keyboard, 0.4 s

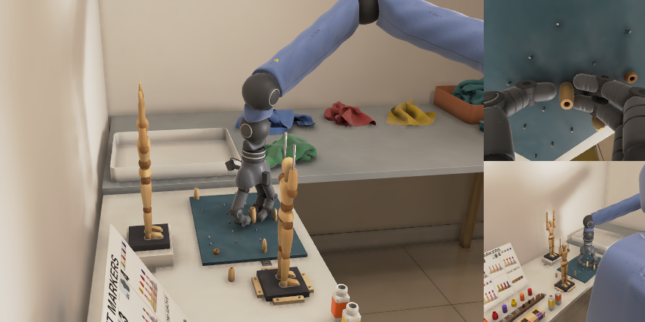R 37 704 1266, -1 100 0, 64 1 77, 20, tips 0 -22 158, 15 21 160, -15 21 160. Camera 709, 1 39 92, 100 -2 0

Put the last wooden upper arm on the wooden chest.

> x15 thumb 0 4 0 index 0 -6 0 middle 0 -6 0
